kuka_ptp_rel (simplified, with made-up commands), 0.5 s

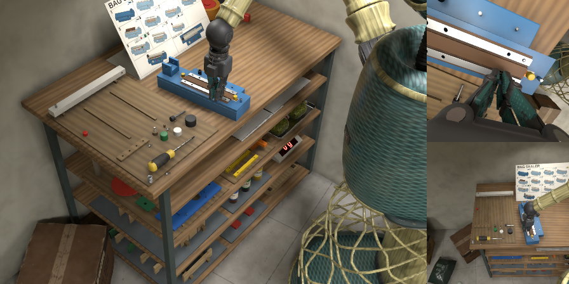R joints 151 44 11 128 -67 -45 -13, 565 -323 82, 3 5 -100, -86 51 0, 7. Torso joints 578. Base. Camera 601 1130 1276, -1 -71 -70, -100 1 0

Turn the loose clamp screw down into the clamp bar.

PTP_REL {A1 1.83, A2 -13.02, A3 -8.09, A4 0.39, A5 8.11, A6 11.25, A7 55.00}
GRIP(0.5)
